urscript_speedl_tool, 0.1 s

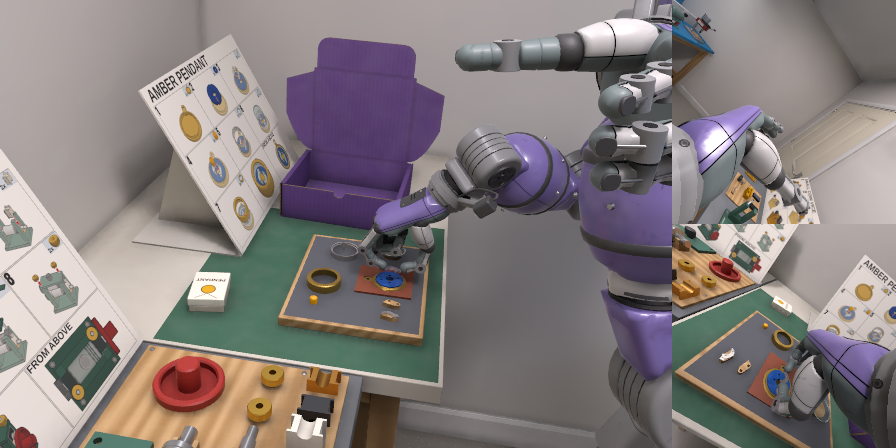R 109 503 779, -4 100 0, -99 -4 14, 9, tips 18 29 106, 18 64 108, 6 44 69, -10 41 62. L 107 82 309, -94 2 -35, -34 3 94, 96, tips 15 12 123, 21 -106 124, 4 -106 125, -13 -107 122. Base. Camera 540, 2 48 88, 100 -5 0

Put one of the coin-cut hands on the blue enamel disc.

speedl(in_tool([-0.008, -0.001, 0.020, 0.00, 0.00, 0.00]), a=5) # right
rq_move(236) # right
set_thumb([0.000, 0.000, 0.000]) # right
set_index([0.000, 0.000, 0.000]) # right
set_middle([0.000, 0.000, 0.000]) # right
set_ring([0.000, 0.000, 0.000]) # right
speedl(in_tool([0.000, 0.000, 0.000, 0.00, 0.00, 0.00]), a=5) # left
rq_move(0) # left
set_thumb([0.000, 0.000, 0.000]) # left
set_index([0.000, 0.000, 0.000]) # left
set_middle([0.000, 0.000, 0.000]) # left
set_ring([0.000, 0.000, 0.000]) # left
set_base([0.000, 0.000, 0.00])
